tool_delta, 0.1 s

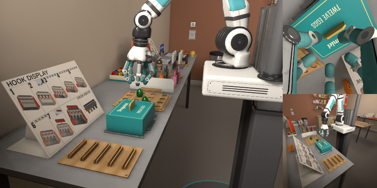R -14 258 952, -7 100 2, -96 -8 29, 51, tips 0 -33 146, 32 -10 147, 20 27 146, -20 27 146, -32 -10 146. Base. Camera 467, 0 32 95, 100 -1 0

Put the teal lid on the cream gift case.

R497489487501500500501t500500500i500500500m500500500r500500500l500500500
